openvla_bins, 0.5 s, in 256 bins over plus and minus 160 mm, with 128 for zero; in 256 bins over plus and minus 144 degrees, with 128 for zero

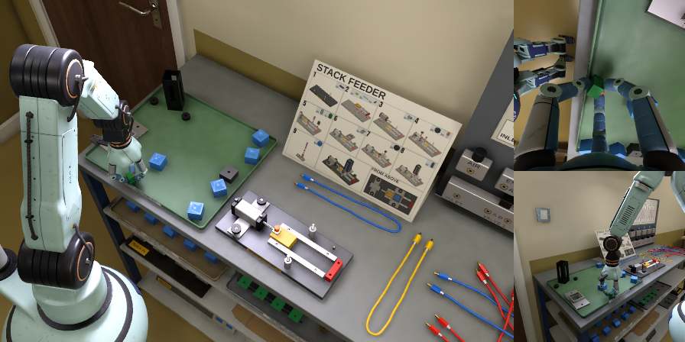R -355 11 1462, 1 60 80, 79 -50 36, 21, tips 0 -23 147, 14 8 148, -14 8 148. Base. Camera 2104, -1 -60 -80

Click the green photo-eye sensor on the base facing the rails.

128 128 128 128 128 128 4 128 139 123 117 121 120 140 121 119 128 128 128
